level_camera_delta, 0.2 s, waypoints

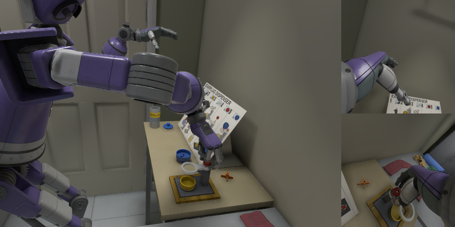R 150 419 575, 0 100 0, 58 0 -82, 36, tips 15 21 125, 24 72 125, 6 72 125, -10 40 66. L -17 80 1060, 70 41 -58, -71 52 -48, 96, tips 15 12 123, 21 -106 124, 4 -106 125, -13 -107 122. Base. Camera 532, 2 40 92, 100 -6 0

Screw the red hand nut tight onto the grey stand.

R500500500500442500501t500500500m500500500r500501499 L500500500500500500500 B500500500
